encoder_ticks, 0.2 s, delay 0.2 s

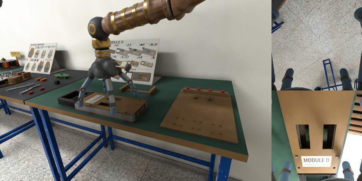R joints 43 67 -117 120 56 -80 -47, 474 -92 42, 1 0 -100, -67 74 -1, 195, tips 0 -121 173, 118 1 174, 1 118 174, -117 -1 174. L joints 30 76 89 92 -76 -91 -33, 249 868 216, 0 0 -100, 0 -100 0, 195, tips 0 110 179, 110 0 179, 0 -110 179, -110 0 179. Torso joints 460. Base. Camera -25 -467 306, 84 41 -35, 42 -91 -6
2540,2811,715,3412,2681,1135,1513,195,0,-121,173,118,1,174,1,118,174,-117,-1,174,2394,2909,3062,3099,1188,1008,1678,195,0,110,179,110,0,179,0,-110,179,-110,0,179,460,0,0,2048

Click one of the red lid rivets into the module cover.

2541,2822,731,3429,2697,1120,1517,195,0,-119,174,119,0,173,0,119,173,-118,0,173,2394,2909,3062,3099,1188,1008,1678,195,0,110,179,110,0,179,0,-110,179,-110,0,179,459,0,0,2048
